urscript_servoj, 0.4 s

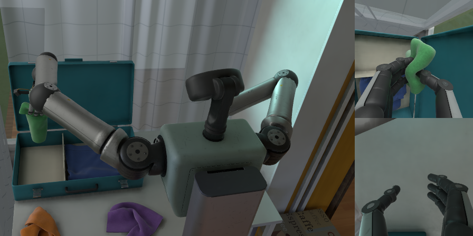R joints 109 38 -125 136 -75 -11 15, 379 -237 164, 10 -20 -97, -98 16 -14, 59, tips 0 -39 145, 23 38 147, 0 38 146, -23 38 147. L joints 116 51 -127 64 -67 7 -76, 676 554 296, 30 19 -93, 95 -2 30, 9, tips 0 11 142, 23 -9 145, 0 -16 147, -23 -10 145. Torso joints 786. Base. Camera -753 440 1320, 75 -29 -59, -27 -95 13
servoj([1.8955, 0.6574, -2.1786, 2.3808, -1.3123, -0.1982, 0.2578]) # right
rq_move(135) # right
set_thumb([0.000, -0.039, 0.145]) # right
set_index([0.023, 0.038, 0.147]) # right
set_middle([0.000, 0.038, 0.146]) # right
set_ring([-0.023, 0.038, 0.147]) # right
servoj([2.0196, 0.8821, -2.2113, 1.1153, -1.1673, 0.1151, -1.3303]) # left
rq_move(237) # left
set_thumb([0.000, 0.011, 0.142]) # left
set_index([0.023, -0.009, 0.145]) # left
set_middle([0.000, -0.016, 0.147]) # left
set_ring([-0.023, -0.010, 0.145]) # left
set_torso([0.786])
set_base([0.000, 0.000, 0.0000])

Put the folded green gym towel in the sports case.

rq_move(133) # right
set_thumb([0.000, -0.040, 0.145]) # right
set_middle([0.000, 0.039, 0.146]) # right
servoj([1.9262, 0.8543, -2.1859, 1.0365, -1.1121, 0.1330, -1.3490]) # left
rq_move(255) # left
set_thumb([0.000, -0.010, 0.131]) # left
set_index([0.023, 0.000, 0.141]) # left
set_middle([0.000, 0.001, 0.140]) # left
set_ring([-0.023, 0.000, 0.141]) # left
set_base([0.000, 0.000, 0.0002])
